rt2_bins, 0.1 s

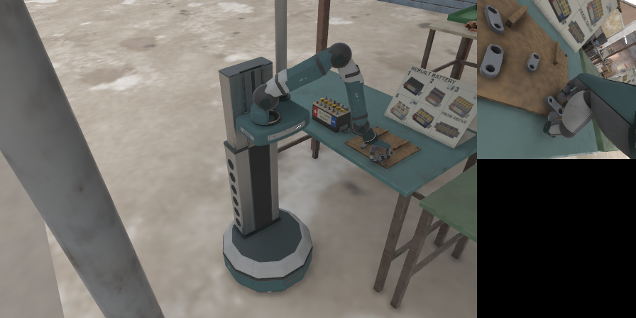R 372 437 847, 16 -7 -98, 39 92 0, 17, tips 17 25 106, 17 69 107, 6 43 74. Base. Camera 1183 -740 1919, -71 36 -61, 51 85 -9

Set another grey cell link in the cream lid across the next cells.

0 128 128 127 128 128 128 211 128 128 128 128 128 128 128 128 128 128 128 128
